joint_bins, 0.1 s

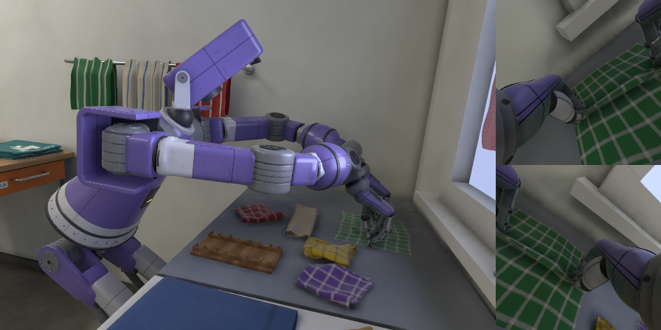R joints 124 -2 -92 60 -127 75 -105, 673 87 801, 0 0 -100, 99 -13 0, 0, tips 14 37 125, 21 49 125, 6 49 125, -13 47 122. L joints 134 46 -110 75 82 -44 28, 697 267 801, 0 0 -100, -99 14 0, 0, tips 16 -39 125, 23 -52 126, 5 -49 125, -13 -47 122. Torso joints 260. Base. Camera 503 -798 1157, -22 95 -21, 97 23 6

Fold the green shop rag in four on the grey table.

131 128 130 128 130 130 126 0 128 128 128 128 128 128 128 128 128 128 128 128 130 128 130 128 130 124 126 0 128 128 128 128 128 128 128 128 128 128 128 128 128 128 128 128
